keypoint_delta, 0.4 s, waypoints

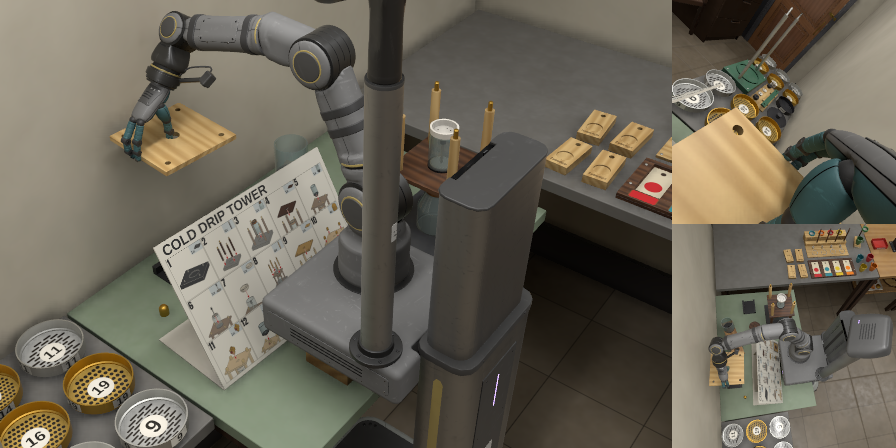R -349 892 1329, 0 100 -1, -68 -1 -74, 66, tips 12 2 105, 20 80 106, 5 81 105. Base. Camera 1237, 0 63 77, 100 1 0

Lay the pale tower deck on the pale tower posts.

R590457530502500476498501525t501526498i499485501m500487499 B500500500
